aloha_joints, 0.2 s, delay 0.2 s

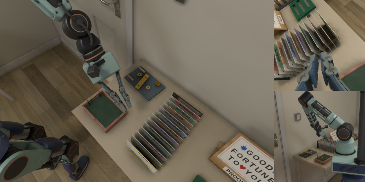R joints 5 50 -49 116 -13 17 -70, 267 -464 194, -28 -58 -77, -74 64 -22, 8. Torso joints 422. Base. Camera 56 -579 676, 49 17 -86, 35 -94 2
[0.083, 0.870, -0.853, 2.017, -0.228, 0.292, -1.227, 0.06, 0.422, 0.000, 0.000, 0.000]

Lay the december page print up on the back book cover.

[-0.060, 1.220, -0.924, 1.941, -0.267, 0.240, -1.136, 0.07, 0.422, 0.000, 0.000, 0.000]
